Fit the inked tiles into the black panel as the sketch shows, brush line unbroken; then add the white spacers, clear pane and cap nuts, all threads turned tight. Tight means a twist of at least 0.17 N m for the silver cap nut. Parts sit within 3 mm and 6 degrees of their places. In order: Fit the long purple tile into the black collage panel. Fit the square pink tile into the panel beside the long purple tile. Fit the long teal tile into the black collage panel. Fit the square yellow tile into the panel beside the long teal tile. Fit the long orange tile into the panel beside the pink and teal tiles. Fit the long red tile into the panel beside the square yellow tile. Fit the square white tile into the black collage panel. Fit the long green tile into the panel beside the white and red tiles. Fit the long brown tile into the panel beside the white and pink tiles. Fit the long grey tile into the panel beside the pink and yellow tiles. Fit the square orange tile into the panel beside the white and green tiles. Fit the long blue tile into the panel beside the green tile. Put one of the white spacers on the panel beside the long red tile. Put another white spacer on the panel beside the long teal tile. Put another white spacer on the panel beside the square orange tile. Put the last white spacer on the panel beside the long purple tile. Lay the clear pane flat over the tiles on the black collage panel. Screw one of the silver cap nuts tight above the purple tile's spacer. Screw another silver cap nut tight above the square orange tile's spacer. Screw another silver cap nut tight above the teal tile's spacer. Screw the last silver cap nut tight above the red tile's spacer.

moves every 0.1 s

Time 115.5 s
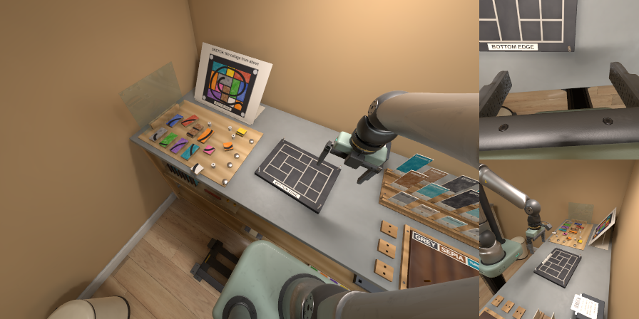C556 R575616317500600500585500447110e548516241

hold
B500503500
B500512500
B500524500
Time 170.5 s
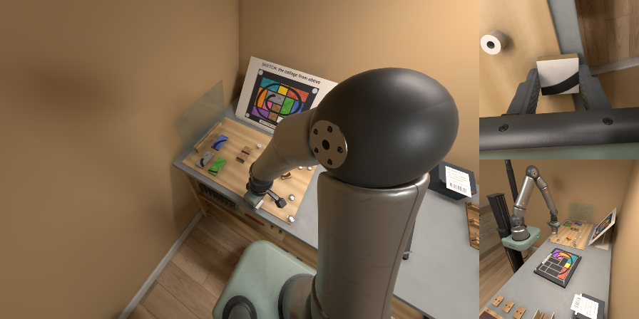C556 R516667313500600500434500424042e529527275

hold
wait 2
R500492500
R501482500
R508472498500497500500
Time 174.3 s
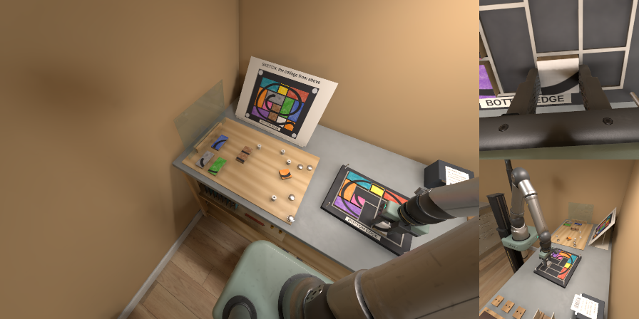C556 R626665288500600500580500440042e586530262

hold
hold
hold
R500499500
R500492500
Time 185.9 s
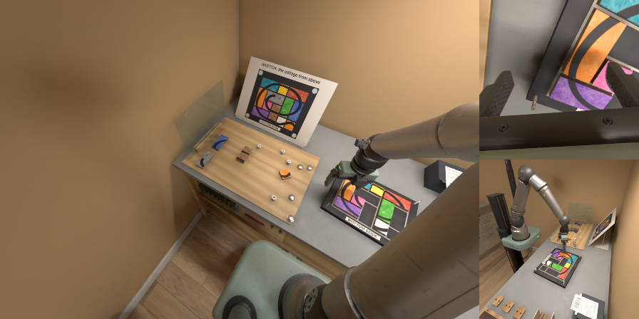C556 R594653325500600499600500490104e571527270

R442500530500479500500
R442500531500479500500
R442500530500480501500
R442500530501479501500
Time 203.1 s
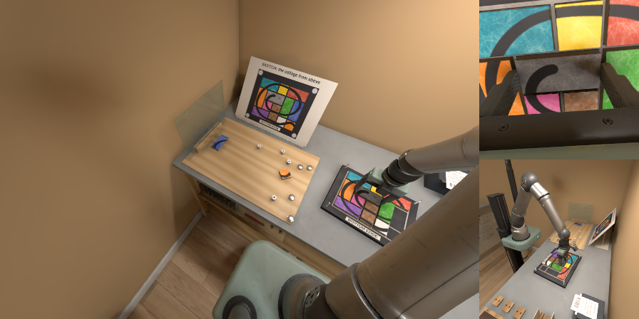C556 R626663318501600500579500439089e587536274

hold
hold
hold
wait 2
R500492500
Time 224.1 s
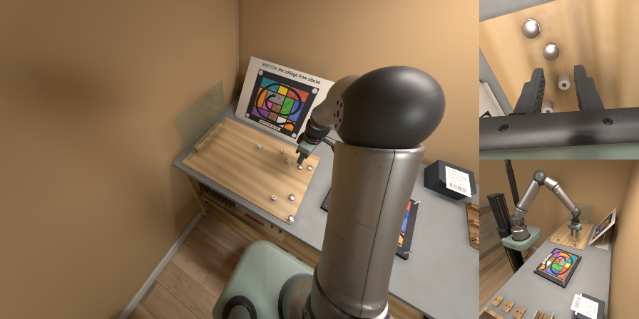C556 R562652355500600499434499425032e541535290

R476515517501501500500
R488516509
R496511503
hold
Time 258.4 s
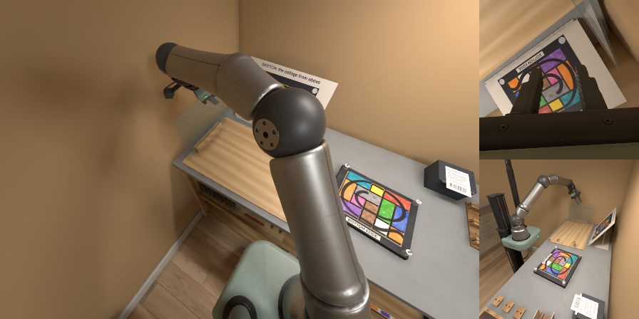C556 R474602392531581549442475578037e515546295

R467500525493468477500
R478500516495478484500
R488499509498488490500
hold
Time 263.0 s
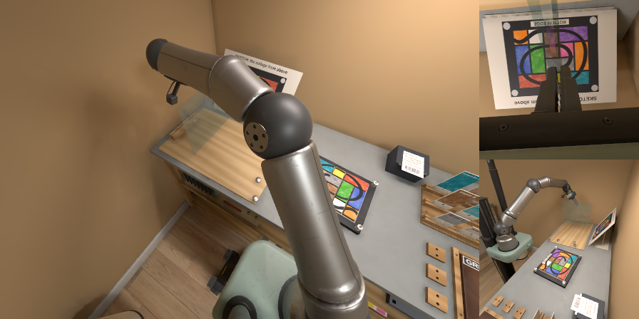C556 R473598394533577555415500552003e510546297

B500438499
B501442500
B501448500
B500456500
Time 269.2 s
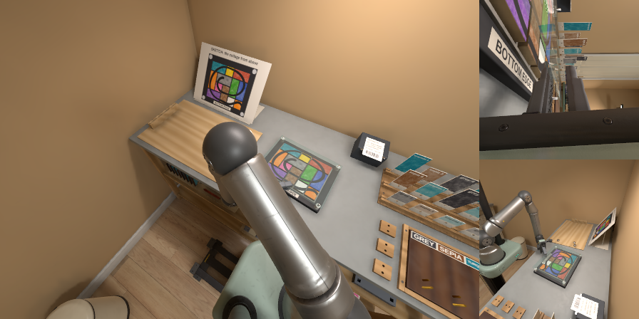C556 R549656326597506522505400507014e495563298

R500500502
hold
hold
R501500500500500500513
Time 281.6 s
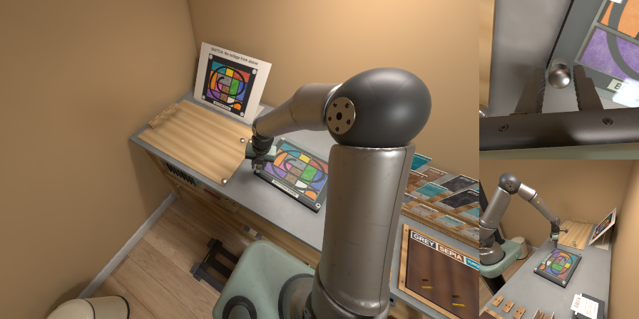C556 R520660348501600500600499493031e541535290

R500500500500442500500
R500500500500442500500
R500500500500442500500
R500500500500441500500
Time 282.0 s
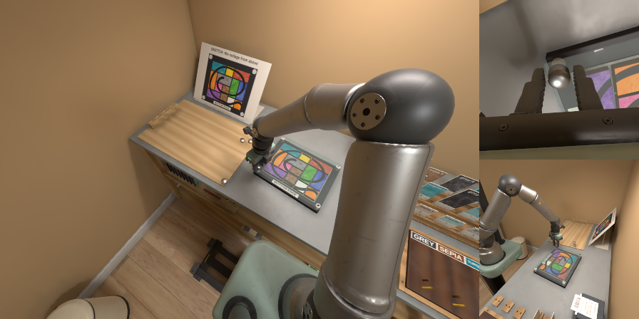C556 R520659348500600500568499574031e549536292

R500500500499442500500
R500500500500442500500
R500500500500442500500
R500500500500442500500
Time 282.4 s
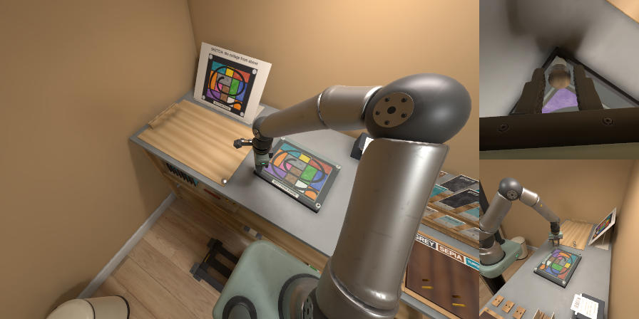C556 R520659348500600500484500599031e558539294

R500500500500442500500
R500500500500442500500
R500500500500442500500
R500500500500450500469
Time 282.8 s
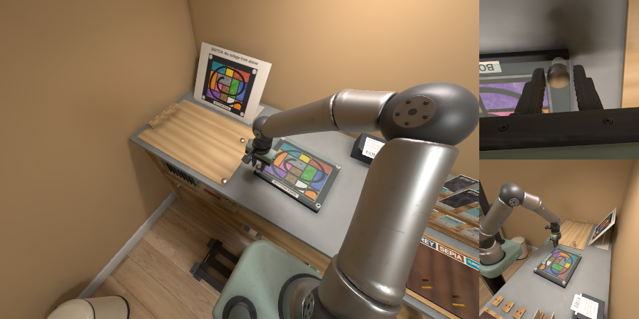C556 R520659348500600500413500549031e568544296

R500500500500491500500
R500500500500536500500
R500500500500556500500
R500500500500559500500
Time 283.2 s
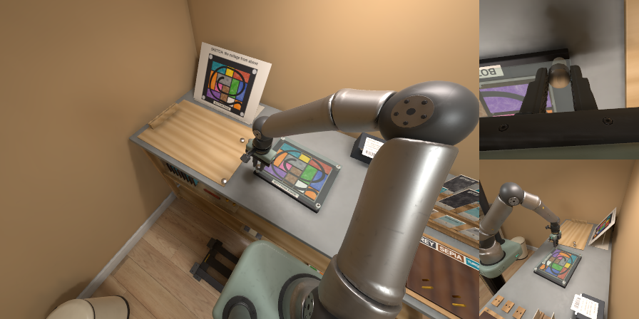C556 R520659348500600500431500572024e564542296

R500500500500559500500
R500500500500558500500
R500500500500558500500
R500500500500558500500
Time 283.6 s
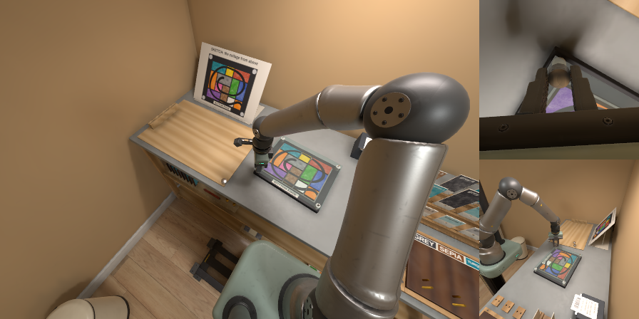C556 R520659348500600500514500599024e555538293

R500500500500559500500
R500500500500559500500
R500500500500558500500
R500500500500558500500
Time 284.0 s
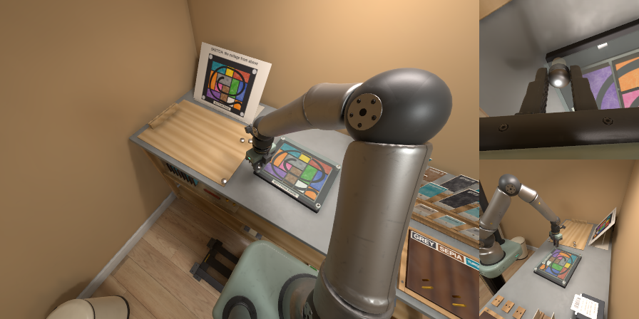C556 R520659348500600500586500550024e546536291

R500500500500558500500
R500500500500558500500
R500501500500558500500
R500501500500558500500
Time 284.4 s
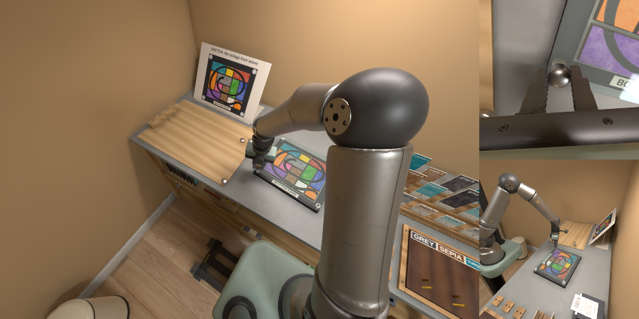C556 R520659349500600500593500464024e538535289

R500501500500558500500
R500501500500559500500
R500501500500558500500
R500501500500558500500e485501497
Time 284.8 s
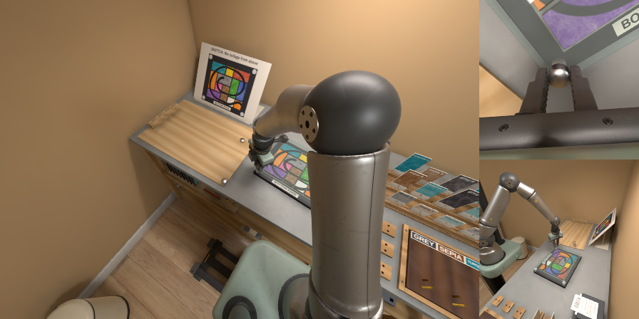C556 R520659348500600500530500405024e530535287

R500501500500558500500
R500501500500558500500
R500501500500558500500
R500501500500554500500
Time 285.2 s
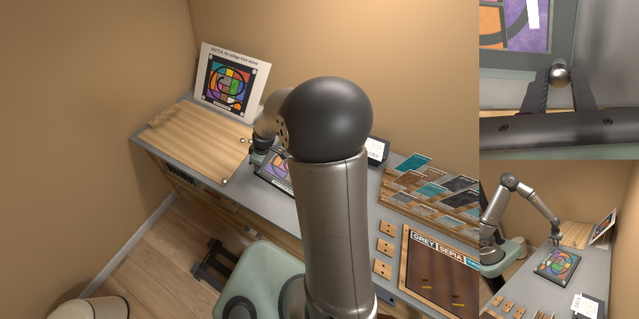C556 R520659348500600500444500417024e522535286

R500501500500534500500
hold
hold
R500501500500500500500
hold
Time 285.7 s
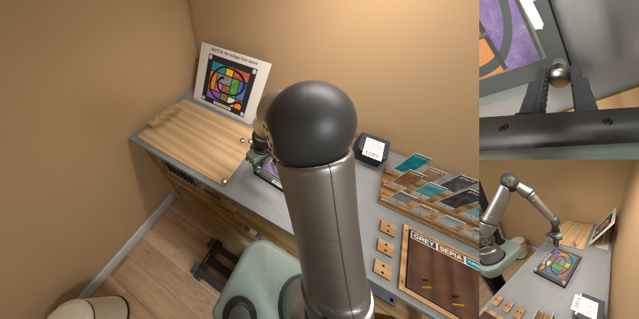C556 R520659348500600500422500438024e519536285

R500501500500496500510
R500501500500475500507
R500501500500452500500
R500499500500443500500
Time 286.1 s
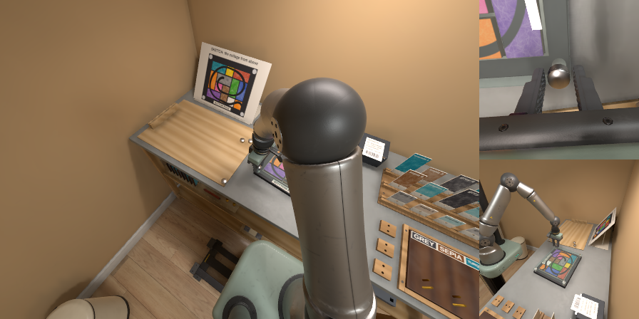C556 R520660348500600500450500413031e523535286

R500499500500441500500
R500500500500441500500
R500500500499442500500
R500500500500442500500
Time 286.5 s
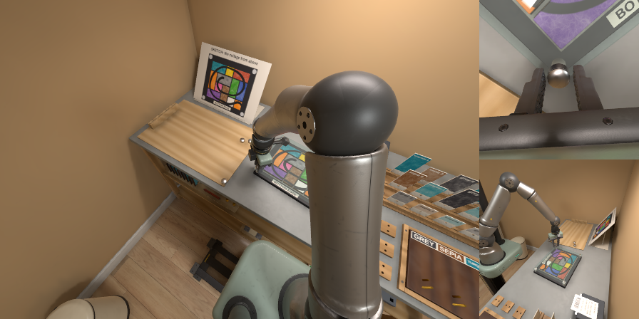C556 R520659348500600500537500407031e531535288

R500500500500442500500
R500500500500442500500
R500500500500442500500
R500500500500442500500
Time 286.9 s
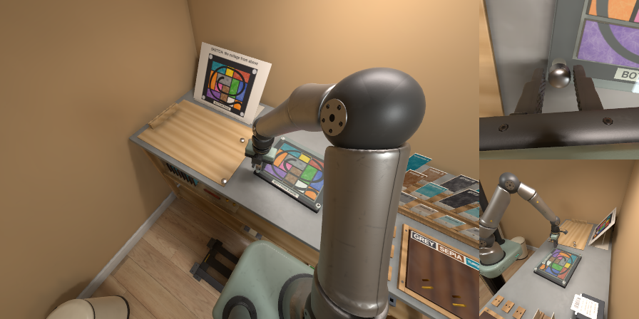C556 R520659348500600500596500471031e539535289

R500500500500442500500
R500501500500442500500
R500500500499442500500
R500500500500442500500
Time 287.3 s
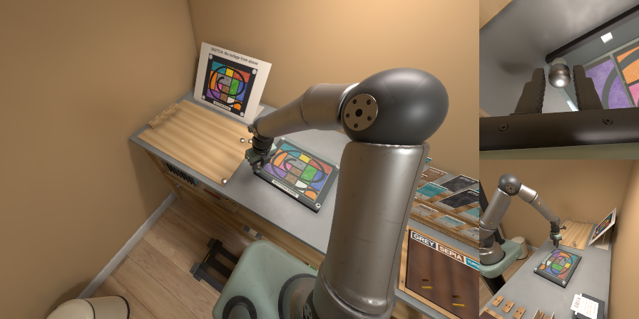C556 R520659348500600500582500557031e547536291

R500500500500442500500
R500500500500442500500
R500500501500442500500
R500500500500442500500
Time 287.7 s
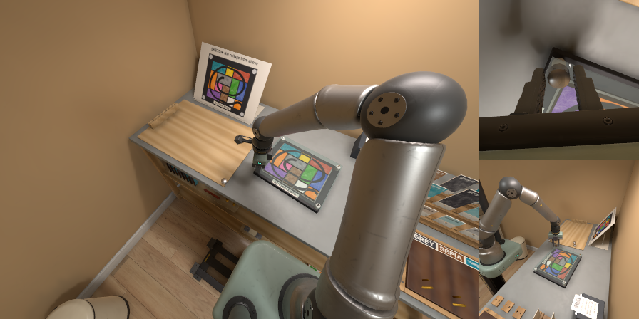C556 R520659349500600500507500600031e556538294

R500500500500442500500e524510506
R500501500500441500500
R501501500500441500500
R500500500500442500500
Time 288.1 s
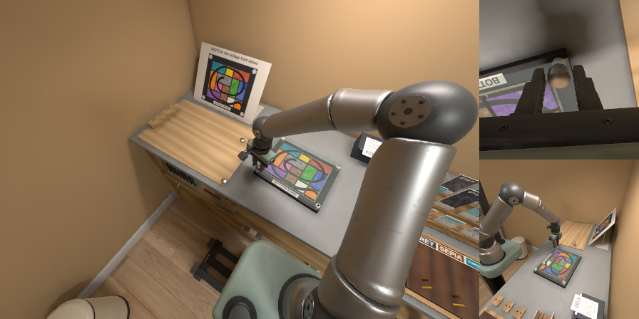C556 R520659348500600500426500567031e566543296

R500500500500450500469
R500500500500492500500
R500500499500536500500
R500500499500555500500
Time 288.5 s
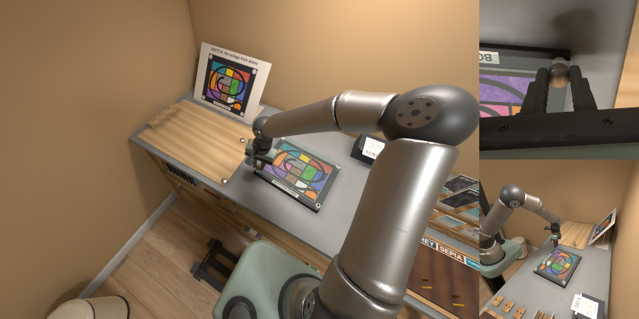C556 R520659349500600500417500555023e567544297

R500500500500559500500
R499500500500559500500
R499500500500559500500
R499500500500559500500
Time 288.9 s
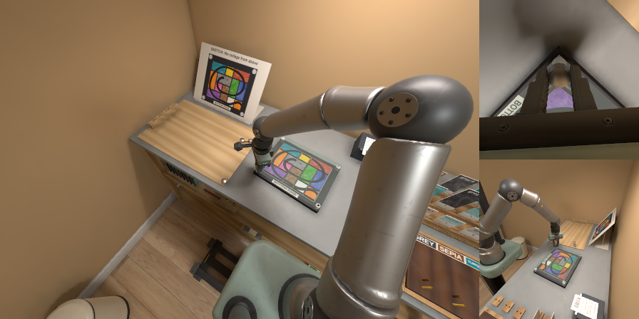C556 R520659348500600500492500600023e558539294

R499501500500558500500
R500501500500558500500
R500501500500558500500
R500501500500558500500
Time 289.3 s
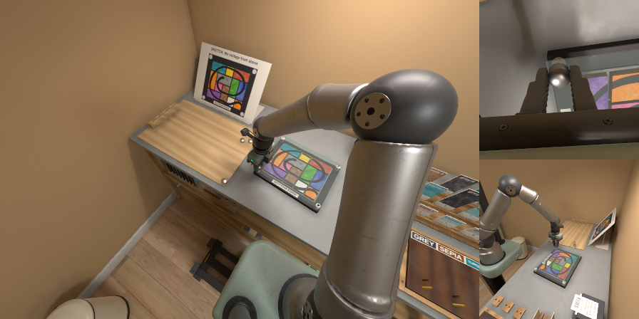C556 R520659348500600500573500569023e549536292

R500501500500559500500
R500501500500559500500
R500501500500558500500
R500501500500558500500
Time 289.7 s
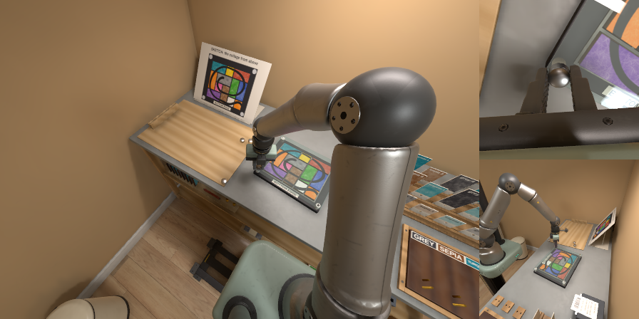C556 R520659348500600500599500485023e540535290

R500501500500558500500
R500501500500558500500
R500501500499558500500
R500501500499558500500
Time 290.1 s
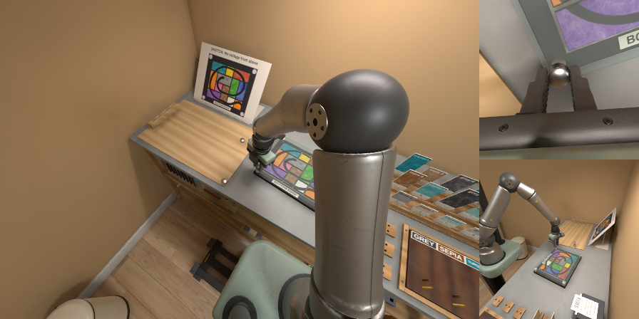C556 R520659348500600500550500414023e532535288

R500501500500558500500
R500501500500559499500
R500501500500559499500
R500501500500558500500
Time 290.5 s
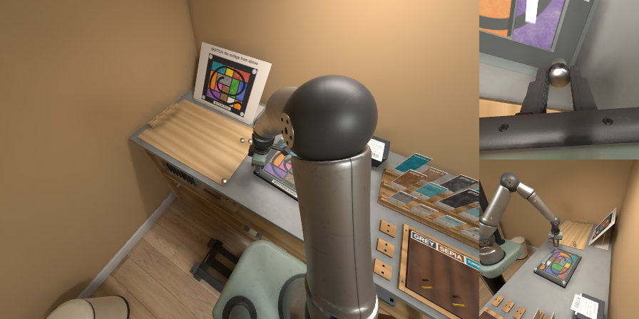C556 R520659348500600500463500407023e523535286

R500501500500554500500
R500501500500533500500
R500501500500511500500
hold
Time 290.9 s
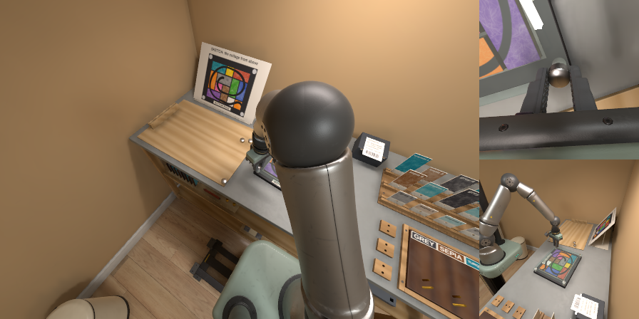C556 R520660349500600500422500438023e519536285

hold
R500501500500475500510
R500501500500450500508
R500500500500441500500
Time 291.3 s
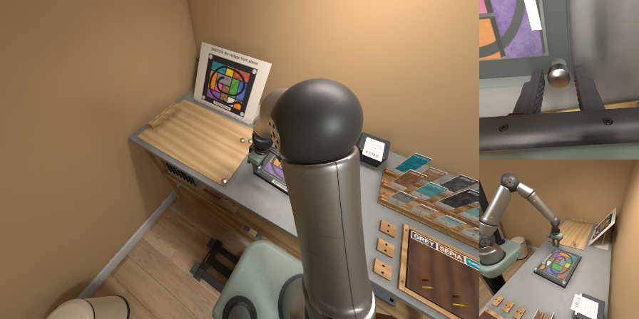C556 R520660348500600500450500414031e522536286

R500499500500441500500e522497505
R500499500500442500500
R500500500500442500500
R500500500500441500500
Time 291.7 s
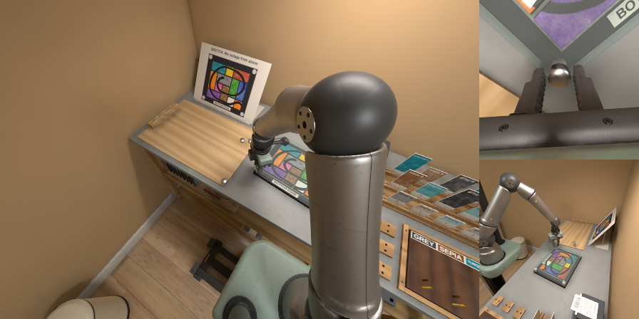C556 R520660348500600500537500407031e531535288

R501500500500442500500
R500500500500442500500
R499500500500442500500
R500500500500442500500
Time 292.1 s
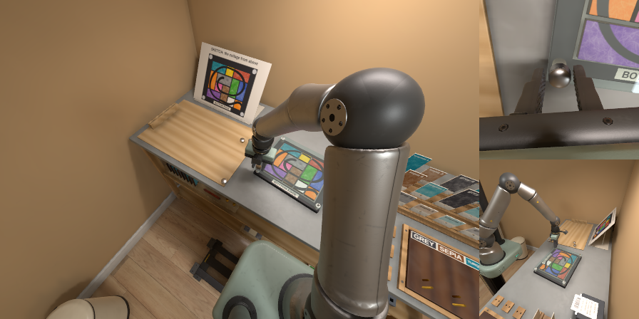C556 R520660348500600500596500471031e539535290

R501500500500442500500
R500501500499442500500
R500501500499442500500
R500500500500442500500
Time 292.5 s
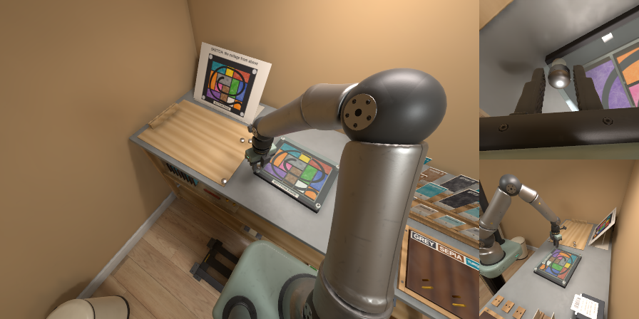C556 R520660348500600500582500557031e547536292

R500500500500441500500
R500500500500442500500
R500500500500442500500
R500500499500442500500
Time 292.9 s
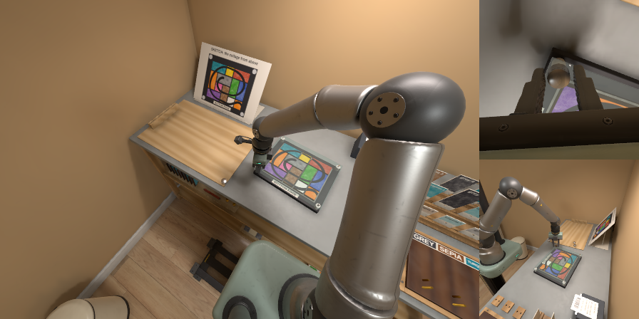C556 R520660348500600500506500600031e556539294

R500500500500442500500
R500500500500442501500
R500500500500442500500
R500501500500442500500e525514507
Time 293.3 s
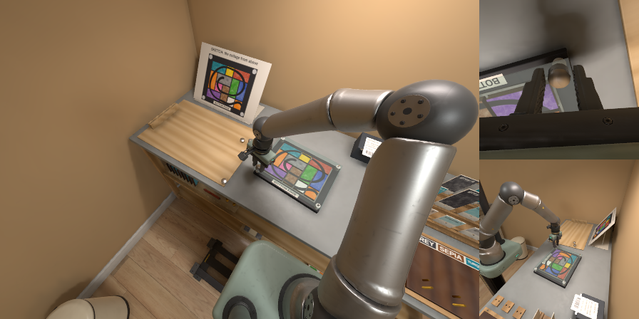C556 R520660348500600500426500567031e565543296

R500501500500450500469
R501500501500492500500
R500500500500536500500
R500500500500555500500
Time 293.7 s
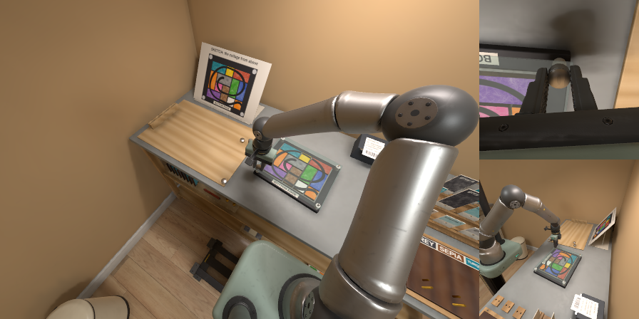C556 R520660349500600500417500556024e568544297

R500500500500558500500
R500500500500559500500
R500500500500559500500
R500500500500558500500
